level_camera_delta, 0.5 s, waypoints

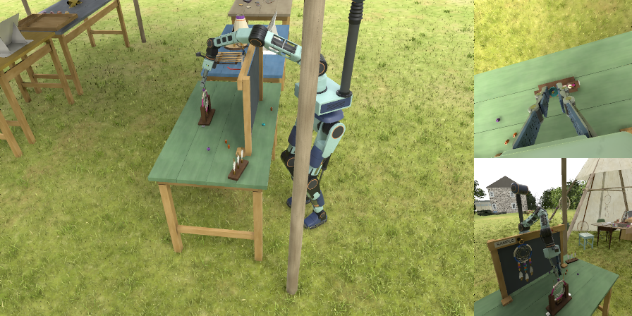R -271 1092 2186, -34 94 5, 15 0 99, 21. Base. Camera 1360, -3 62 78, 100 5 0

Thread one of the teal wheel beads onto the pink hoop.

R501517500500500500494 B500500500
